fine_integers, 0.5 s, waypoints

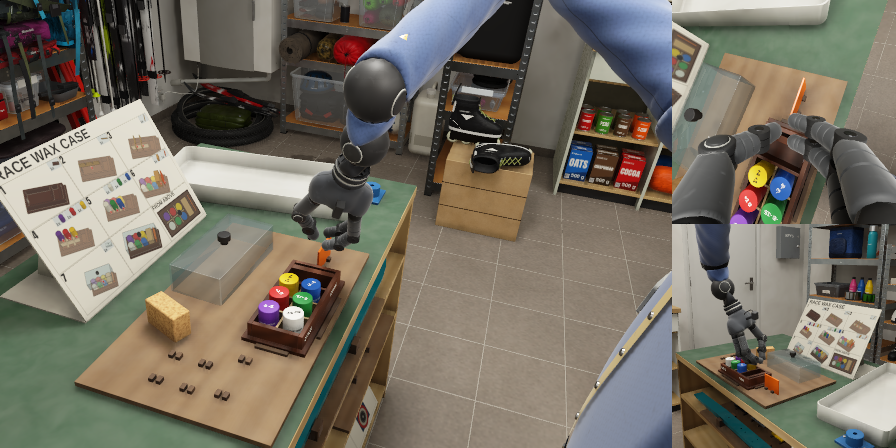R 708 -142 121, 42 -17 -89, -78 -58 -25, 7, tips 0 -15 175, 15 14 177, -15 15 176. Camera 146 590 687, 51 -70 -51, -79 -61 6
70788,-14153,12058,-26594,14186,-7134,707,0,-1473,17459,1517,1427,17680,-1517,1541,17650

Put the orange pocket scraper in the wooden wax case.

73682,-19013,10314,-26920,19061,-4858,1579,0,-1952,17625,1517,1886,17809,-1517,1878,17777
